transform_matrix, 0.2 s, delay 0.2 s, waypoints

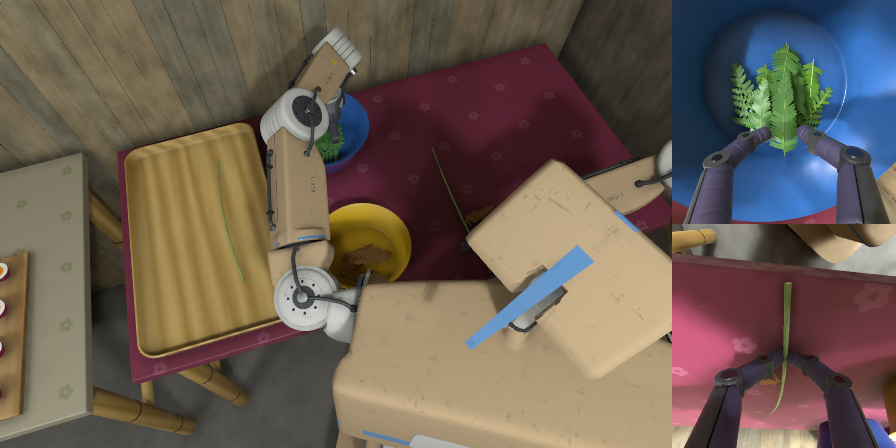R 339 7 17, 35 23 -91, -54 84 0, 0, tips 0 -7 146, 0 9 146. L 561 390 49, 12 3 -99, 89 44 12, 27, tips 0 22 146, 0 -21 147. Base. Camera -167 151 949, 46 16 -88, 23 -97 -6
right matrix: -0.766 -0.539 0.350 0.339 -0.489 0.842 0.227 0.007 -0.417 0.003 -0.909 0.017; gripper: 0.000; thumb: 0.000 -0.007 0.146; index: 0.000 0.009 0.146
left matrix: -0.437 0.892 0.120 0.561 0.899 0.437 0.029 0.390 -0.027 0.121 -0.992 0.049; gripper: 0.027; thumb: 0.000 0.022 0.146; index: 0.000 -0.021 0.147
base: 0.000 0.000 0.000

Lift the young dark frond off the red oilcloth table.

right matrix: -0.764 -0.543 0.349 0.339 -0.492 0.840 0.229 0.008 -0.417 0.003 -0.909 0.017; thumb: 0.000 -0.001 0.143; index: 0.000 -0.001 0.142
left matrix: -0.437 0.892 0.120 0.547 0.899 0.436 0.029 0.358 -0.027 0.121 -0.992 0.090; gripper: 0.032; thumb: 0.000 0.024 0.146; index: 0.000 -0.023 0.147
